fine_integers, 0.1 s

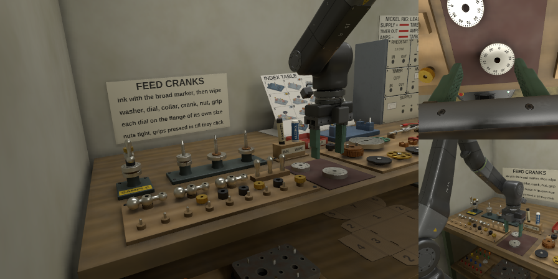R 516 -72 928, 0 0 -100, 3 -100 0, 68. Camera 19 415 1129, 92 -32 -22, -35 -93 -8
51575,-7153,92844,-31368,-403,4,6794

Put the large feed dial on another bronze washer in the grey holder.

50581,-8641,92177,-31424,-399,34,6794
